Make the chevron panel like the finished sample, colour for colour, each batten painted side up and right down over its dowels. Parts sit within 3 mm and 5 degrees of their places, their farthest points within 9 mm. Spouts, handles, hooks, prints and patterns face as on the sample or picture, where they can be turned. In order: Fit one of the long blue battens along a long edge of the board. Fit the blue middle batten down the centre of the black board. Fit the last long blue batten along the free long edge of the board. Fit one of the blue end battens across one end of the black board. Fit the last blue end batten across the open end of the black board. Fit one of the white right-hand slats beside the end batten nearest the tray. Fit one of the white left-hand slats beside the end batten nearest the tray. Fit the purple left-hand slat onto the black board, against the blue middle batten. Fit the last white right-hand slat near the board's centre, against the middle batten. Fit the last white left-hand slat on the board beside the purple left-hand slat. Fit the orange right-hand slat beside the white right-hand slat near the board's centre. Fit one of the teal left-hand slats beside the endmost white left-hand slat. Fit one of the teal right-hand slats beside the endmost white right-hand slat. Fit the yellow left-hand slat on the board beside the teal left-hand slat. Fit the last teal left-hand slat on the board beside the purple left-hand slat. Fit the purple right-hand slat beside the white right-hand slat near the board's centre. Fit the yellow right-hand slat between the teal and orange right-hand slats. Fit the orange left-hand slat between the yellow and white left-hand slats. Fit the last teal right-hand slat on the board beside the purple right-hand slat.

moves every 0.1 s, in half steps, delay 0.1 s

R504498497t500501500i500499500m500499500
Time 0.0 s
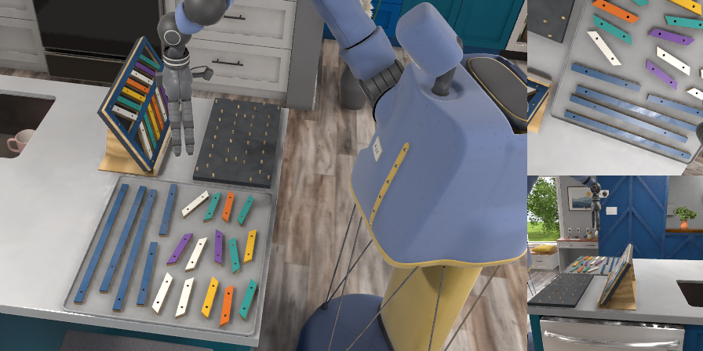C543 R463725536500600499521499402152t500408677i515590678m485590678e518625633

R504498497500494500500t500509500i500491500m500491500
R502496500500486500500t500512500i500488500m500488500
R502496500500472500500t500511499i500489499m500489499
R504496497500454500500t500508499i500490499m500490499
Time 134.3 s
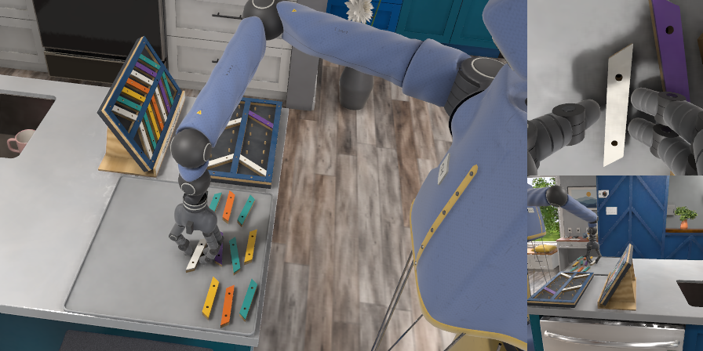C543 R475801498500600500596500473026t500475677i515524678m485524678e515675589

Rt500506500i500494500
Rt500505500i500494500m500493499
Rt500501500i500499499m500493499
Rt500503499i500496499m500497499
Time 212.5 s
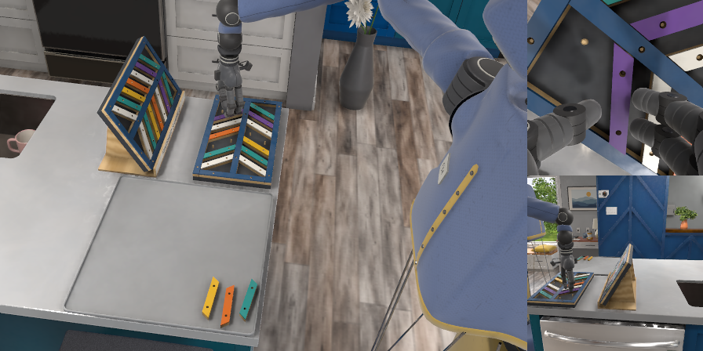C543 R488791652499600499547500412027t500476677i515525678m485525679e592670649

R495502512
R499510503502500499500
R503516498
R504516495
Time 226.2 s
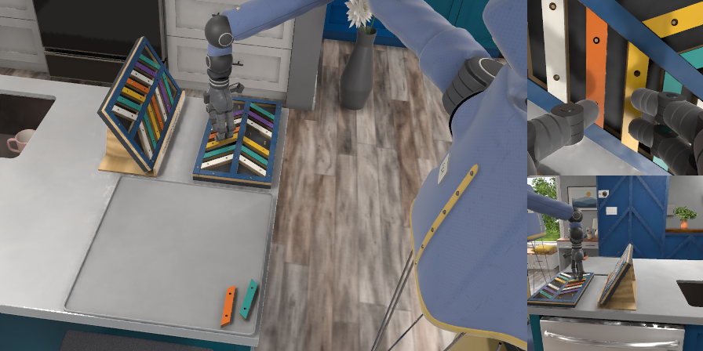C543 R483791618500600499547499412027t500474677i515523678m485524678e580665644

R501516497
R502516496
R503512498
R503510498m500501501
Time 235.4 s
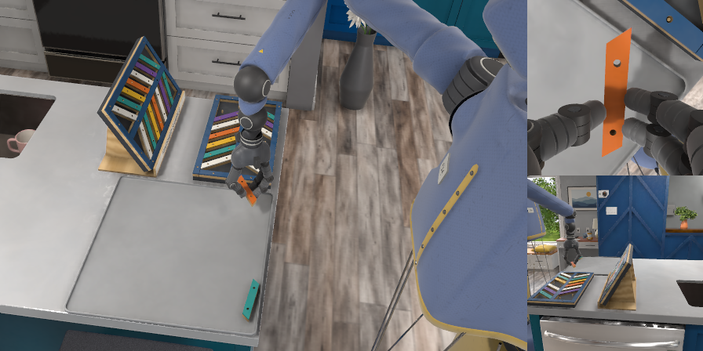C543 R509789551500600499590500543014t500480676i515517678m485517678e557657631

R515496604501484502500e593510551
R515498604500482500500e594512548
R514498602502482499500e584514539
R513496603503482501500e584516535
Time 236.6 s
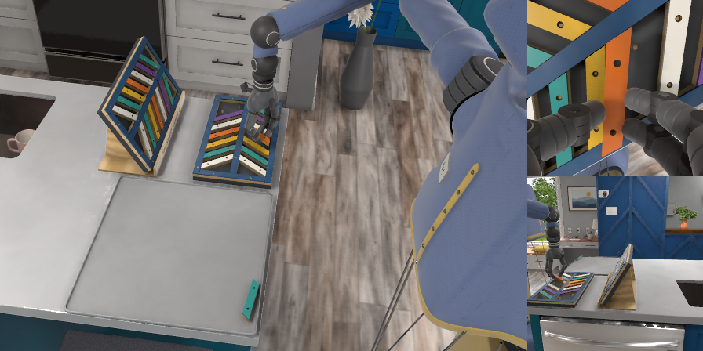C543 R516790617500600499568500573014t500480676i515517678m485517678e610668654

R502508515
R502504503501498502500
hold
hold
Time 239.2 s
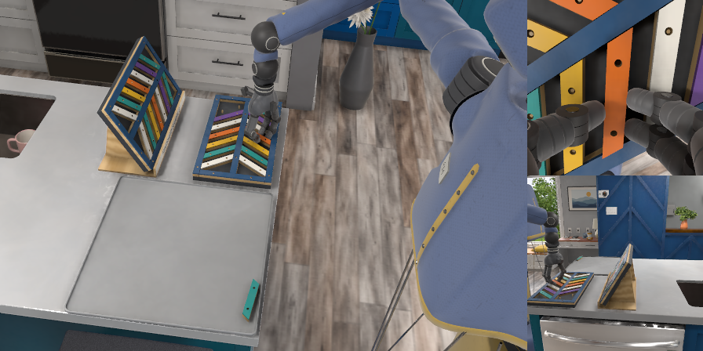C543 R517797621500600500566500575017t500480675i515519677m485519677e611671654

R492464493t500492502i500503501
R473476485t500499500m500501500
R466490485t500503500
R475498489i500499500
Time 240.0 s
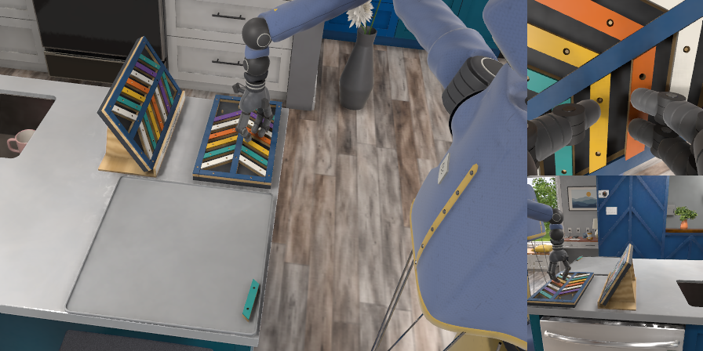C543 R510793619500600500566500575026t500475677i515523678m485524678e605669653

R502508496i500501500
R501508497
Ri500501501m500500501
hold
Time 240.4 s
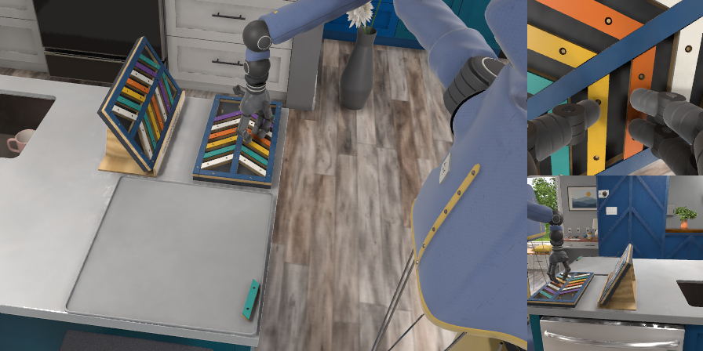C543 R511795619500600500566500575026t500475677i515523677m485524677e604669652

Ri500502502
R502500496t500502500i500501501
R502488496t500505499i500499500m500498500
R503478485498504501500t500501500i500500501m500499500
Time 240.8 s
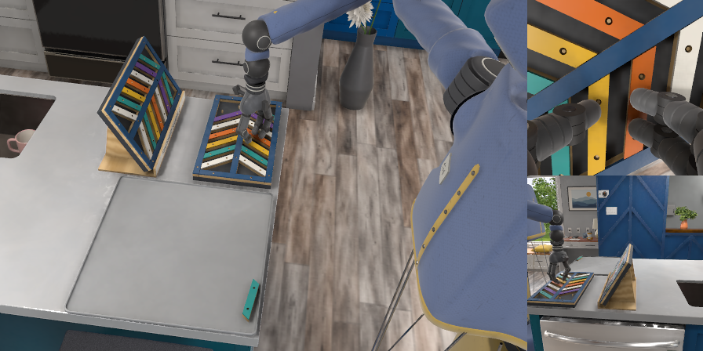C543 R510794619500600500566499575025t500476677i515523678m485524678e604669652

R503470464500508500500t500499500
R503472436501512502500
R502480409501518502500e465488490
R501488396500520500500e451488486
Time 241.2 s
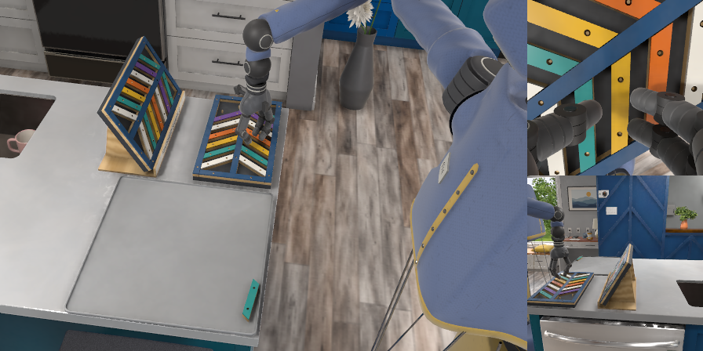C543 R511790609499600500572500570024t500476676i515523679m485523678e603668652

R500494394499522498500i500500499e445492485
R501496392499522498500e439494482
R501496392500522500500e434492477
R502498391500522500500e430494473
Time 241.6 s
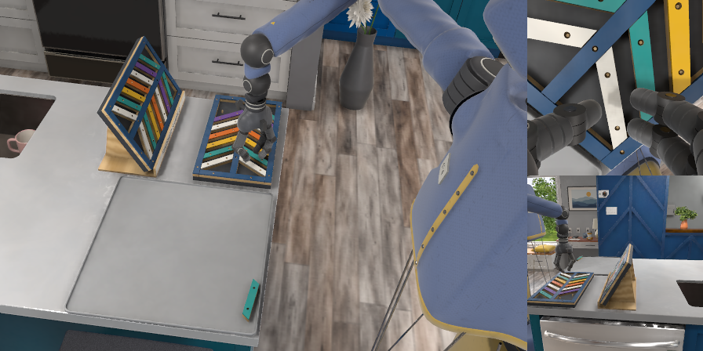C543 R510789585500600501582500557024t500476676i515523678m485523678e590665648

R502498391498522501500e430496471
R501496389498522501500e429496469
R502496391498522501500e425500462
R502498391499522498500e417500455
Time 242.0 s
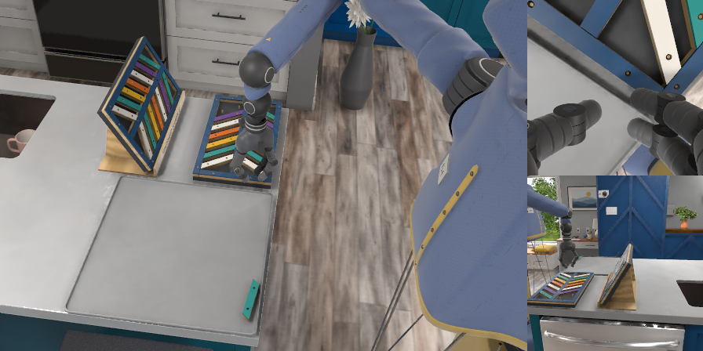C543 R510789561499600501591500542024t500476676i515523678m485523678e573663641

R501498392499522498500e417500451
R501498392498522501500e422502448
R502498391498522501500e421504441
R502496391500522500500e418504436
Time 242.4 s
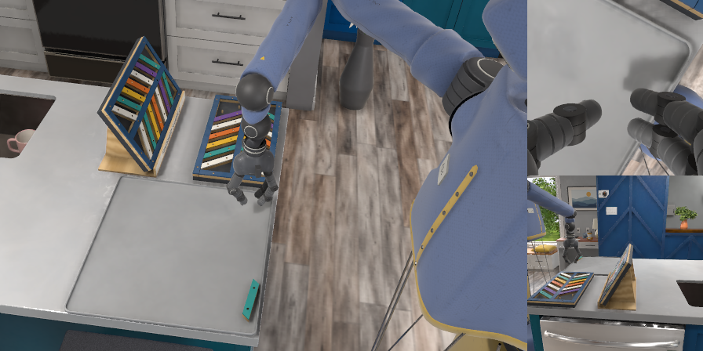C543 R510789537500600500597500525024t500476676i515523678m485523678e553663629

R502496391500522500500e419506431
R502498391498522501500e426508430
R501496389498522501500e427506424
R502498391500522500500e429510419
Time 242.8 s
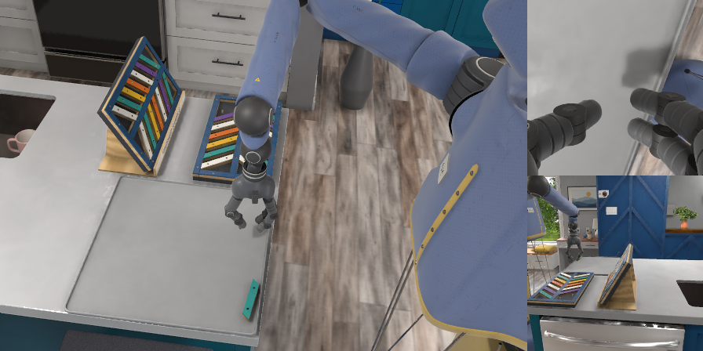C543 R510789513500600500600500508024t500476676i515523678m485523678e533663611

R501498392500522500500e433512414
R501498392500522500500e437510414
R502498391498522501500e443512413
R503500392498522501500e446490402
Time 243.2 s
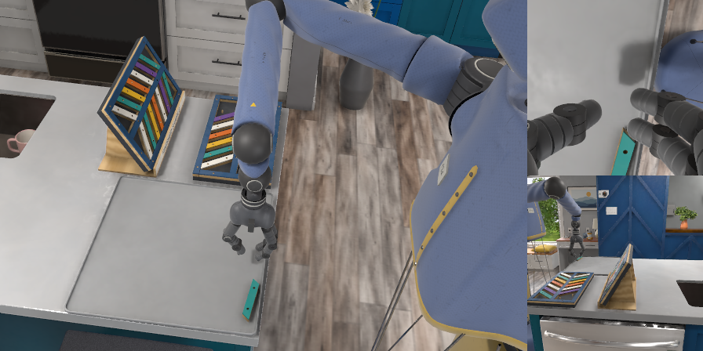C543 R510789489500600501600500491024t500476676i515523678m485523678e516664590

R502504402500520500500e453474400
R501506417500518500500e465488421
R501508433498514501500e475510440
R502512455498508501500
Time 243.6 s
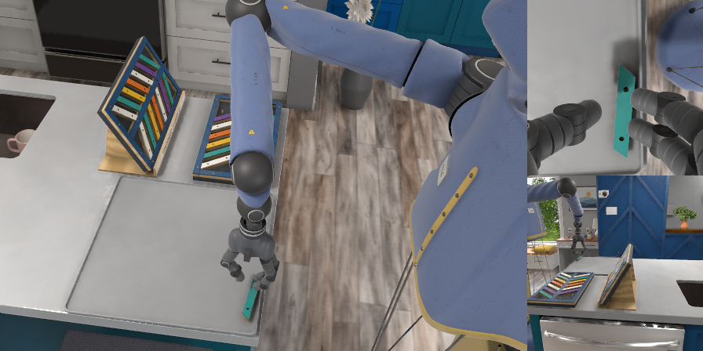C543 R510790470500600501597500477024t500476676i515523678m485523678e505661567

R501514474498506501500
R502510487
hold
R502500496
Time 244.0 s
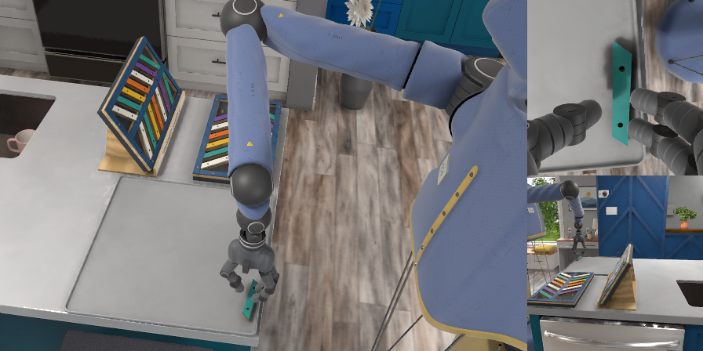C543 R510793463500600500596500473024t500476676i515523678m485523678e502664561

hold
hold
hold
hold
R503498501
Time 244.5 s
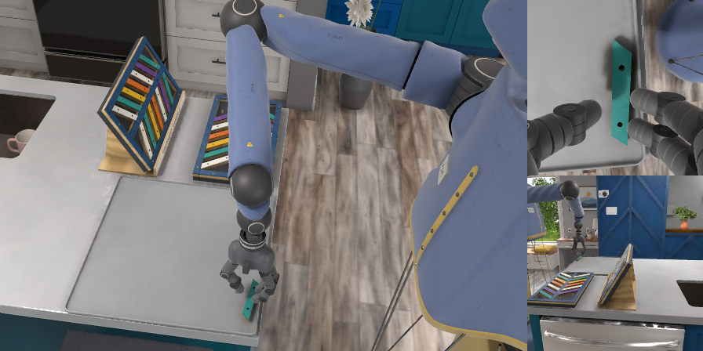C543 R510793463500600500596500473024t500476676i515523678m485523678e502665561

hold
hold
hold
R506510499500496500500
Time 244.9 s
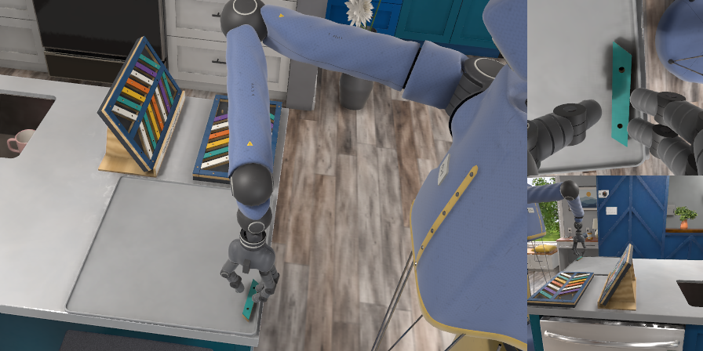C543 R510793464500600500596500473024t500476676i515523678m485523678e503665561

R511524499500492500500
R508526498
R503520498
R497512499
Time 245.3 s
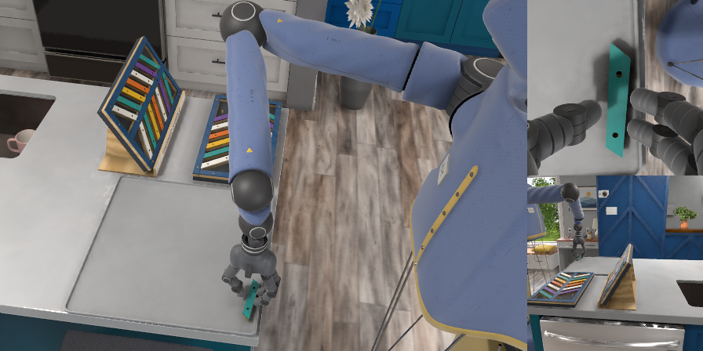C543 R511798464500600500597500476024t500476676i515523678m485523678e502668561

R489502501
R485498502
R485498502
R493500499
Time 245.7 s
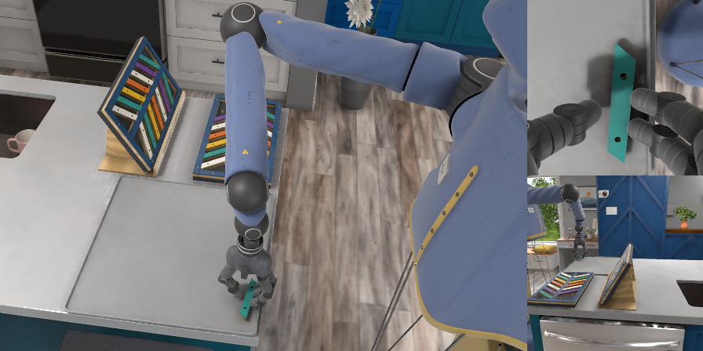C543 R509800465500600500597500476024t500476676i515523678m485523678e502669561

R501504497
R505508497
R503510498
hold
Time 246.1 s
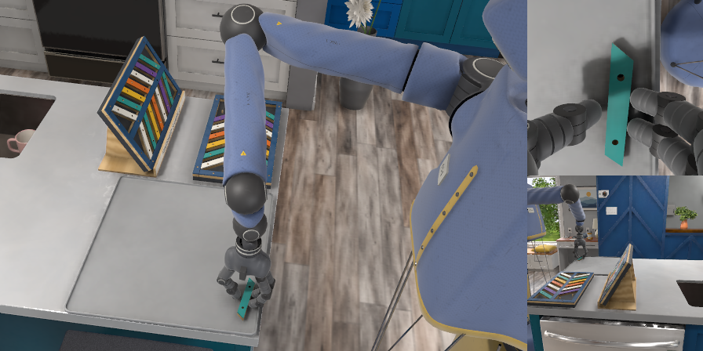C543 R508801465500600500597500476024t500476676i515523678m485523678e502670562

R503502498
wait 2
Rt500499501
Rt500504500i500496500m500496500
hold
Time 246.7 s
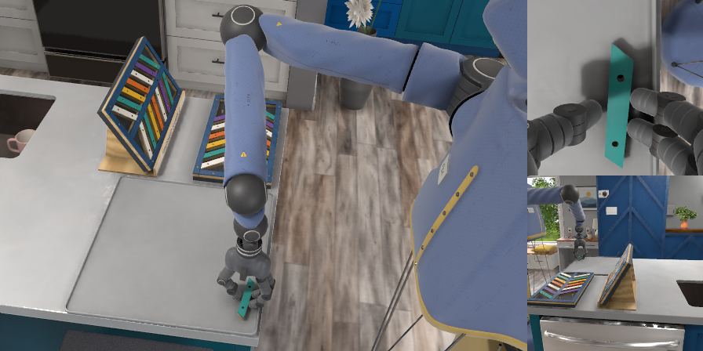C543 R508801465500600500597500476024t500476676i515523678m485523678e502671562

Rt500504500i500496500m500496500
Rt500505500i500496500m500496500
Ri500496500m500496500
Rt500501500i500501500m500500501
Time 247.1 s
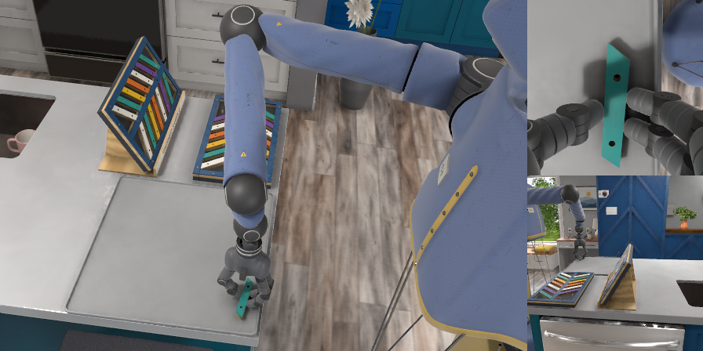C543 R508801465499600500597501476018t500478677i515519678m485519678e502671561

Rt500506498i500497499m500497499
Rt500511495i500493497m500493497
Rt500515494i500490496m500490496
hold
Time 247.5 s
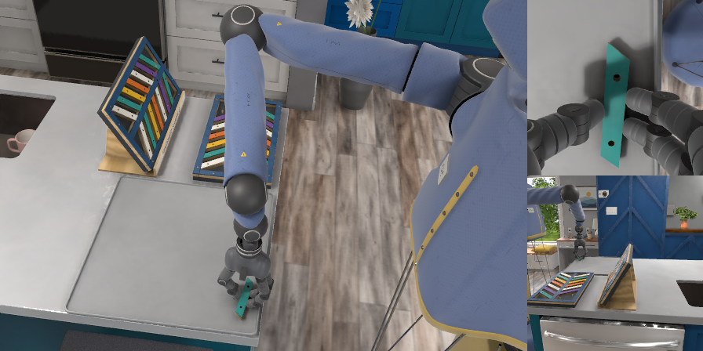C543 R508801465499600500597501476015t500479676i515518678m485517678e502671561

hold
R502490496e501488502
R502476499
R499460514
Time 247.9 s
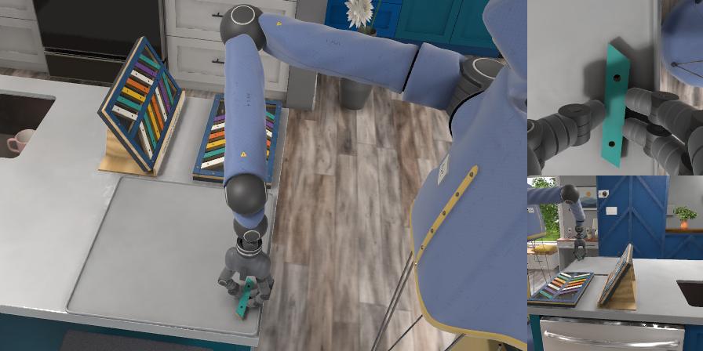C543 R508801465500600500597500476014t500480676i515517677m485517678e502670561

R499450535502504499500
R497456564502508499500
R494468586500510500500
R495480600500512500500e553484606
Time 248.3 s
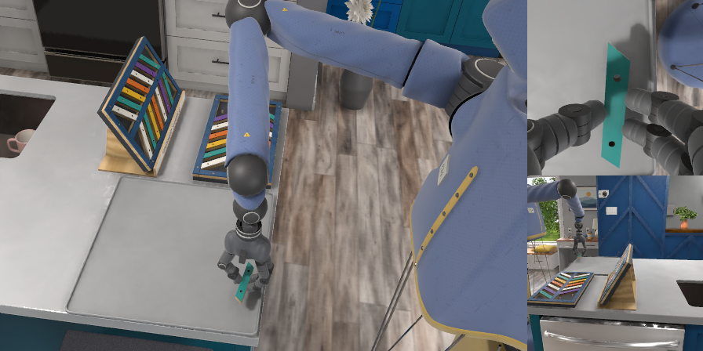C543 R508792473500600500596500473014t500481676i515517677m485517678e506663570

R493490601502514499500e555488600
R491496602502512499500e559494595
R492498599502512499500e562498593
R493498601500512500500e569498594
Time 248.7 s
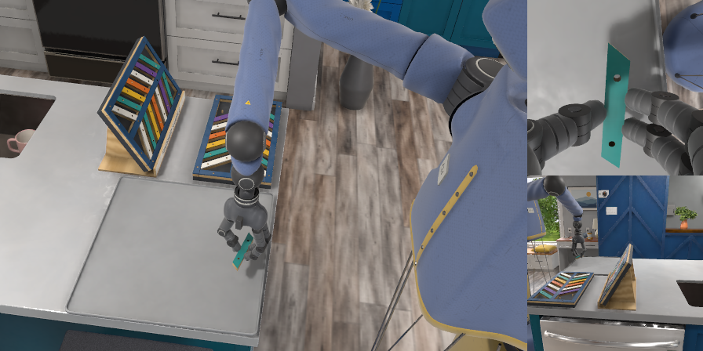C543 R506789496500600500593500464014t500481676i515517677m485517678e519660592

R492496603500514500500
R492498603503514501500
R494498602503512501500
R493498601503512501500e577502576
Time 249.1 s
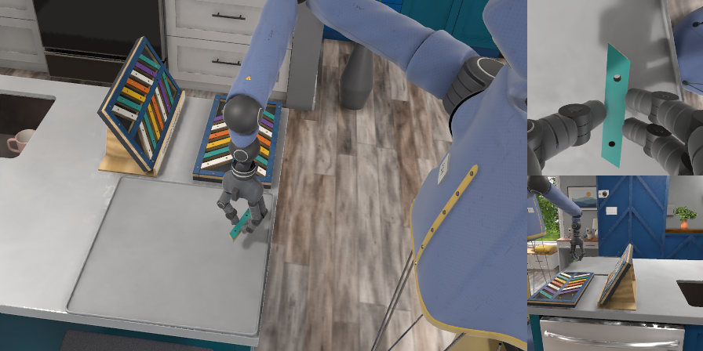C543 R504789516500600499590499456014t500481676i515517677m485517678e534660612

R493498601502512499500e574500566
R493496601502512499500e578502564
R491496602501514502500e580504560
R494498602503514501500e574508553
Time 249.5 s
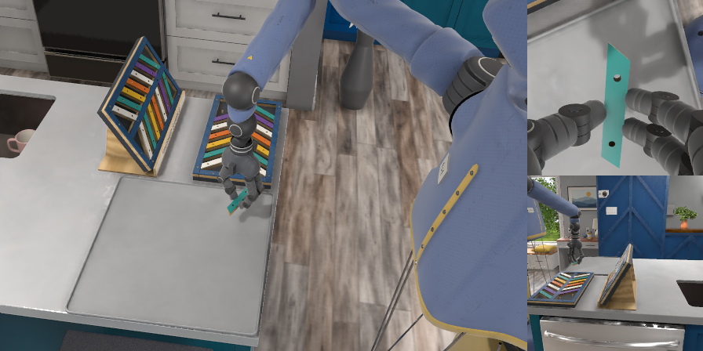C543 R501789543500600500585500447014t500481676i515517677m485517678e551660627

R491496602503512501500e570506546
R491498602502512499500e567508540
R494496602502512499500e568510539
R494496602503512501500e563510533
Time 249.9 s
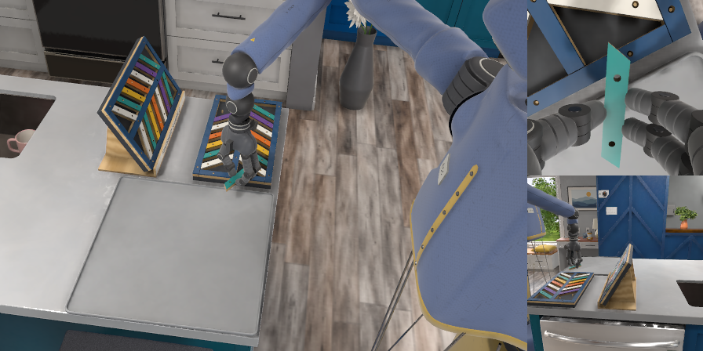C543 R500790564500600500580500440014t500481676i515517677m485517678e567661638

R493498601503514501500e559510531
R491496602501514502500e553510525
R491496602501512502500e549508521
R493498601503512501500e542508517
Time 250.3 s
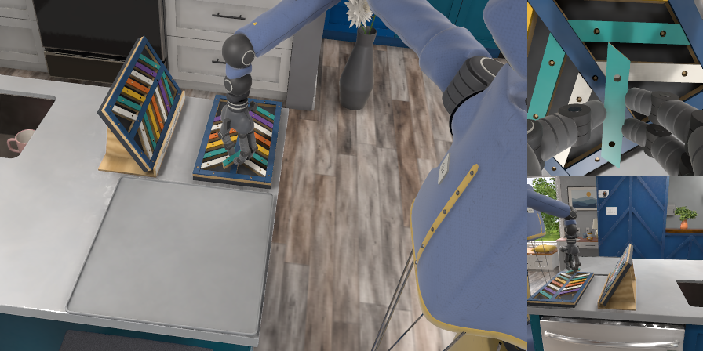C543 R497789590500600500572500431014t500481676i515517677m485517678e581663645

R494496602503512501500e538510515
R493496601502512499500e533508513
R491496602502512499500e524508509
R492496603503514501500e517506506
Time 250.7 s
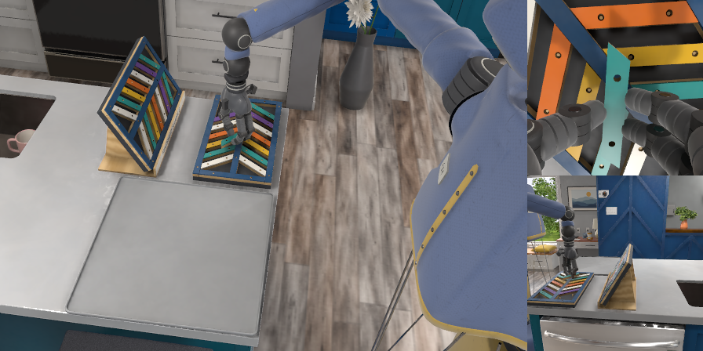C543 R495789613500600499566499425014t500481676i515517677m485517678e590664648

R494496602503514501500e515506506
R493496601503512501500e509508504
R492496599503512501500e500506500
R492498594503512501500e495504498
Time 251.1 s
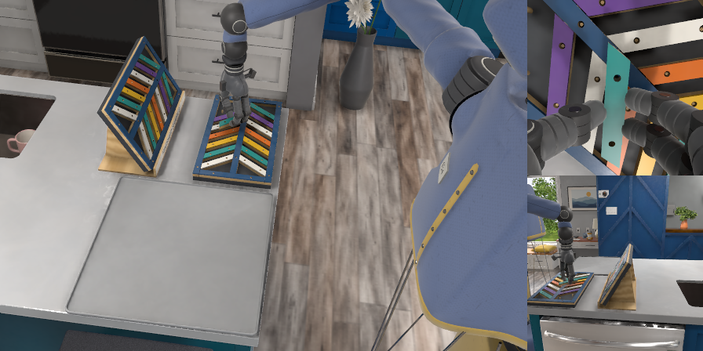C543 R493789634501600499559499419014t500481676i515517677m485517678e594665649

R494500586503510501500e489506497
R496502569501508502500e486506496
R497504555503508501500t500512496i500491497m500490496
R500506532
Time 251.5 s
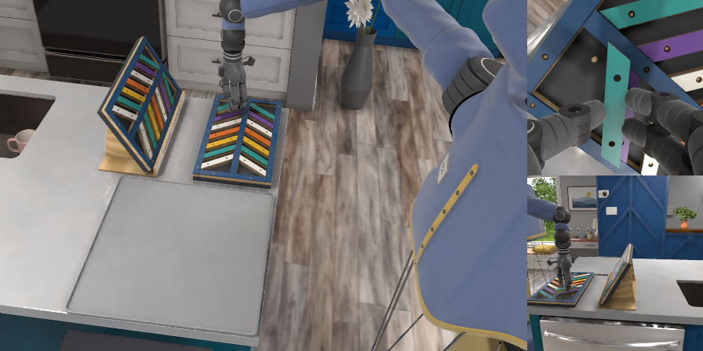C543 R492790655500600499552499414014t500481676i515517677m485517678e593666649

R501508513
R501504502
hold
R501496497
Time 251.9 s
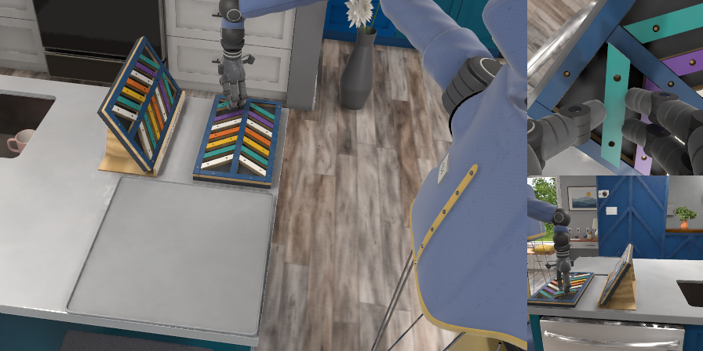C543 R491793662500600500549500413014t500480676i515517677m485517678e592667649

hold
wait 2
R502494496
hold
hold
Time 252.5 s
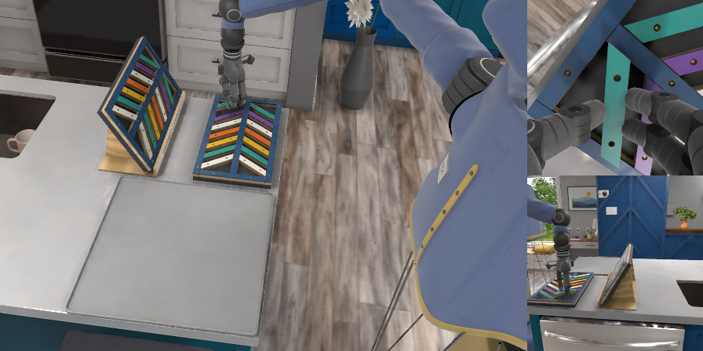C543 R491792662500600501549500413014t500480676i515517677m485517678e592667649

R502496496
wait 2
R501502497498500501500
R498506497498500504500
R498508497
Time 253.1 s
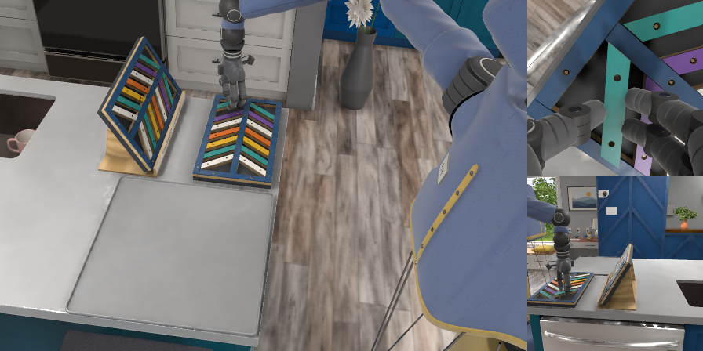C543 R491793662500600500549500413014t500480676i515517677m485517678e592667649

R501506497
R502504496
R502504496
R503508498
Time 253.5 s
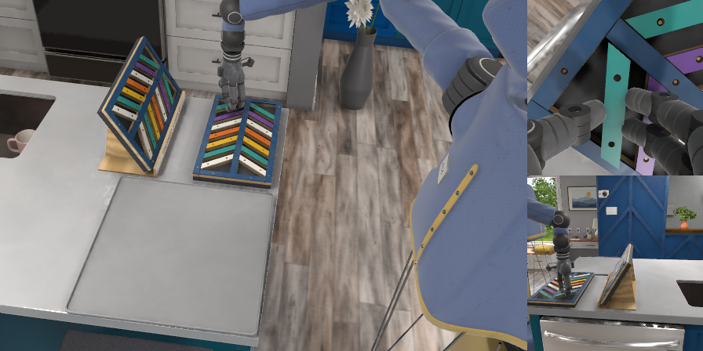C543 R490795662499600500549500413014t500480676i515517677m485517677e592668649

R503512498
hold
hold
hold
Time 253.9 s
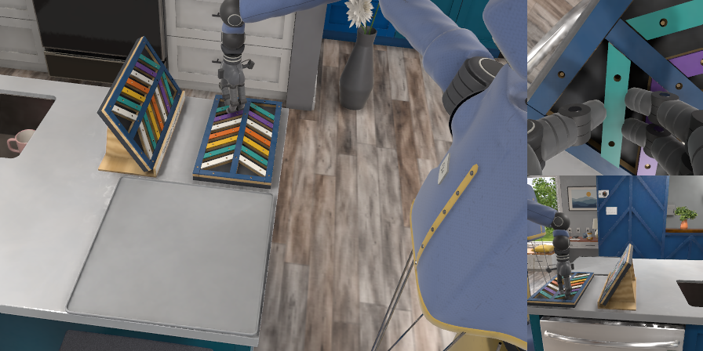C543 R490797662499600499549500413014t500480676i515517677m485517677e592669649

Rt500506498i500495499m500495499
Rt500501500i500500501m500500501
Rt500499500i500502500m500502500
Rt500497500i500503500m500503500
Rt500497500i500504500m500504500
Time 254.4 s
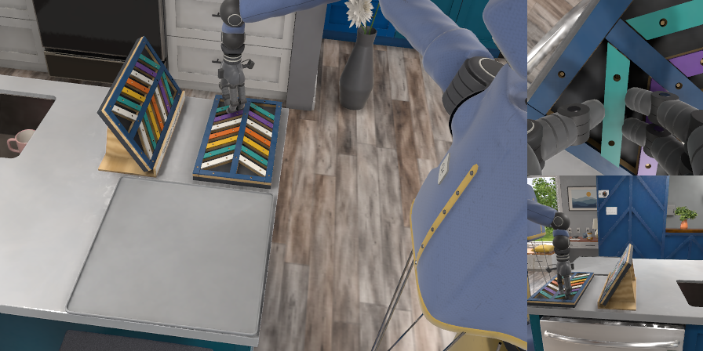C543 R490797662499600499549500413016t500479677i515518678m485517678e592669649

Rt500498499i500504500m500504500
Ri500505500m500505500
Ri500505501
R502486495i500505501m500505501
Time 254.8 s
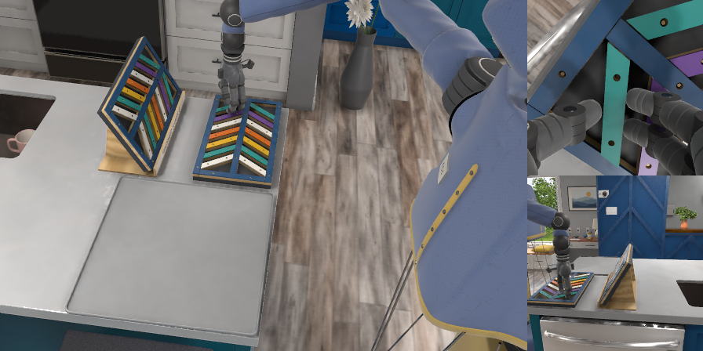C543 R490797662499600499549500413020t500476676i515519676m485518677e592669649

R502468495i500506501m500505501
R498464505i500503501m500503501
R490476522i500500501m500501501
R485488527501500497500t500499501
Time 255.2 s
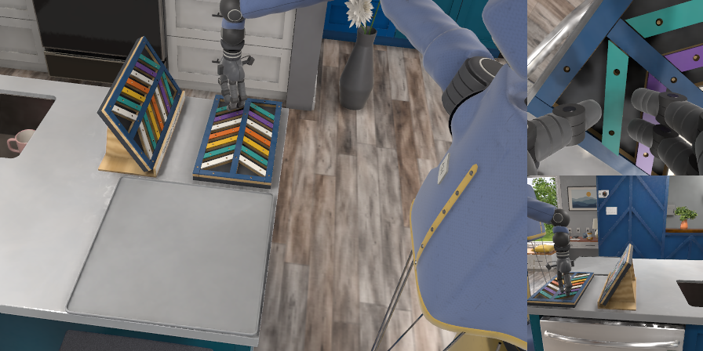C543 R490792662498600500550500413025t500476676i515524677m485523677e593667649

R488496519
R492506507
R502514499e480502493
R505514497e483502494
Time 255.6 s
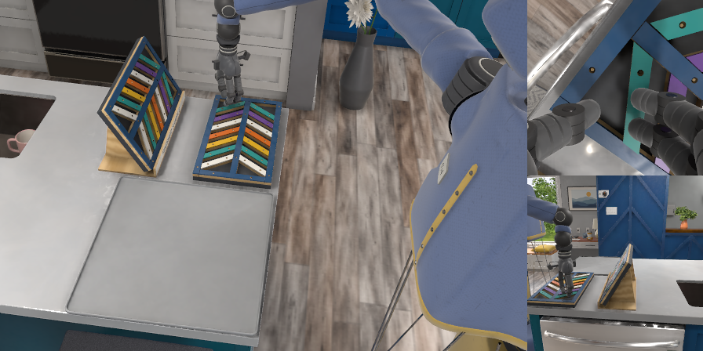C543 R487792667500600499550500413026t500475677i515523678m485524678e588667648

R505512497e489510497
R503510498
hold
hold
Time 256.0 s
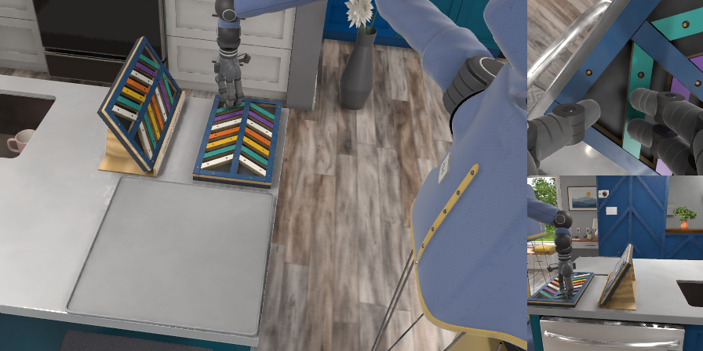C543 R487794666500600499550499413025t500475677i515522678m485523677e587667647

R502496499t500496500i500506501m500506501
R502484499t500488500i500516501m500516501
R502460499t500480500i500527500m500527500
R504436495t500483500i500520500m500520500
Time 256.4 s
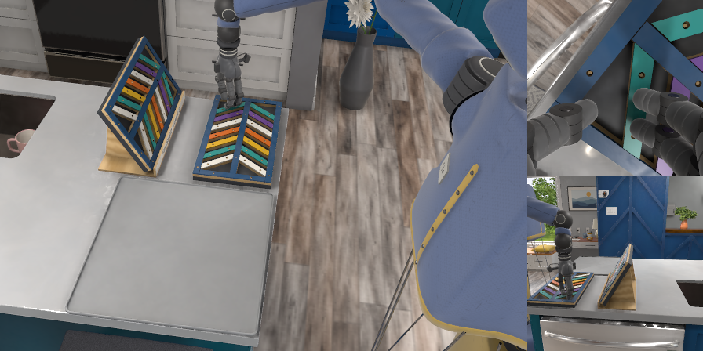C543 R487794667500600499550499413030t500472677i515525678m485525678e588667647

R510418490i500509499m500509499
R514408485i500501500m500501500
R524408477i500499500m500499500e521476504
R534418471e531474506
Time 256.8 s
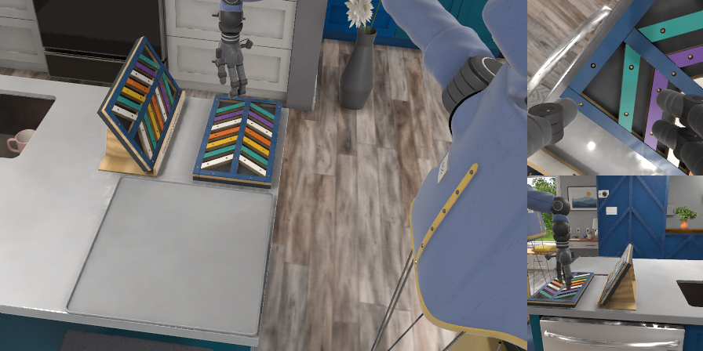C543 R489778666499600500550500413070t500454677i515547678m485547678e594663649

R544436464e540490510
R551456457e541506511
R557478454e545510511
R558494453
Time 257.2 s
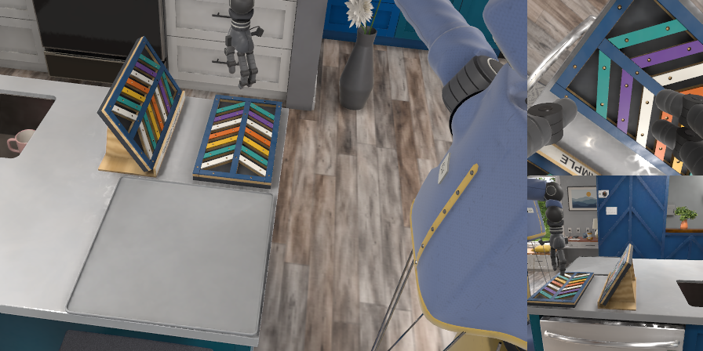C543 R498764658499600500550501413070t500453677i515546678m485546678e605660652

R550498458
R540498466
R527498475e513502502
R518496483e507496501
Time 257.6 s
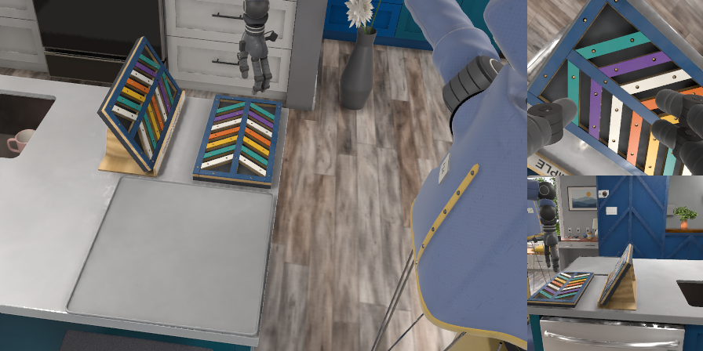C543 R508763650499600500550501413070t500453677i515546678m485546678e616664654

R510496490
hold
hold
hold
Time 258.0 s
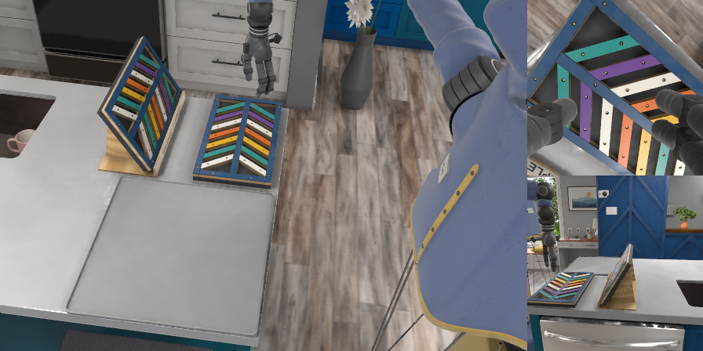C543 R511763648500600500550500413070t500453677i515546678m485546678e618663654

hold
hold
hold
hold
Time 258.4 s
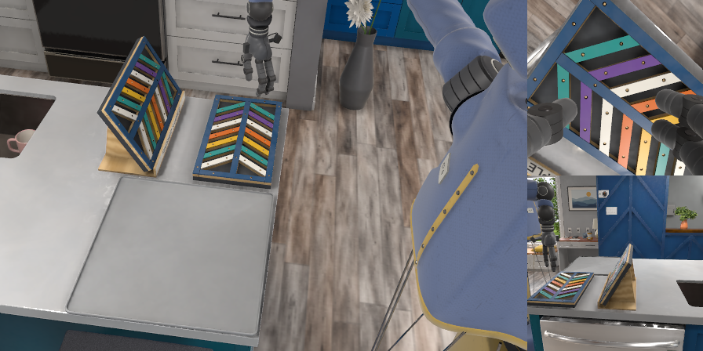C543 R511763648500600500550500413070t500453677i515546678m485546678e617663654

hold
hold
hold
hold
